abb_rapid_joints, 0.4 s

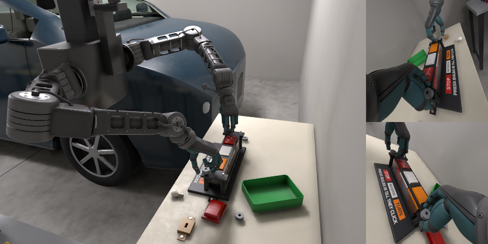R joints 105 54 -121 113 69 -37 36, 538 -170 964, 1 -1 -100, 83 56 1, 34, tips 15 22 124, 24 71 125, 6 72 125, -10 40 66. L joints 103 49 -117 105 97 -34 -4, 539 130 965, -1 1 -100, -56 83 1, 35, tips 15 -22 124, 24 -72 126, 6 -71 125, -10 -40 66. Torso joints 365. Base. Camera 770 -866 1517, -36 82 -45, 93 37 -6
T_ROB_R: MoveAbsJ [105.4,54.4,-120.9,112.9,68.6,-36.7,35.5], vmax, fine, tool0;
T_ROB_R: g_MoveTo 34.2;
T_ROB_R: Set_thumb [15.2,21.9,124.5];
T_ROB_R: Set_index [23.6,70.8,124.9];
T_ROB_R: Set_middle [6.5,71.5,125.4];
T_ROB_R: Set_ring [-9.9,40.3,65.6];
T_ROB_L: MoveAbsJ [102.5,48.6,-117.4,104.8,96.6,-34.2,-4.4], vmax, fine, tool0;
T_ROB_L: g_MoveTo 34.5;
T_ROB_L: Set_thumb [15.4,-22.0,124.3];
T_ROB_L: Set_index [23.9,-71.7,125.7];
T_ROB_L: Set_middle [5.9,-71.3,125.4];
T_ROB_L: Set_ring [-9.9,-40.4,65.7];
Set_torso [365.0];
Set_base [0.0,0.0,0.0];

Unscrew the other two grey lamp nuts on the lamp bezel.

T_ROB_R: MoveAbsJ [100.6,48.3,-115.4,116.7,48.4,-63.9,87.3], vmax, fine, tool0;
T_ROB_R: Set_thumb [14.7,21.3,124.5];
T_ROB_R: Set_index [23.7,71.4,125.0];
T_ROB_R: Set_middle [6.5,71.6,125.4];
T_ROB_R: Set_ring [-9.9,40.3,65.7];
T_ROB_L: MoveAbsJ [89.5,44.6,-101.4,89.5,121.7,-55.7,-59.9], vmax, fine, tool0;
T_ROB_L: g_MoveTo 34.4;
T_ROB_L: Set_thumb [15.2,-22.1,124.3];
T_ROB_L: Set_index [23.9,-71.6,125.8];
T_ROB_L: Set_middle [5.8,-71.4,125.5];
T_ROB_L: Set_ring [-9.9,-40.5,65.5];
Set_torso [367.4];
Set_base [-0.2,0.0,0.0];
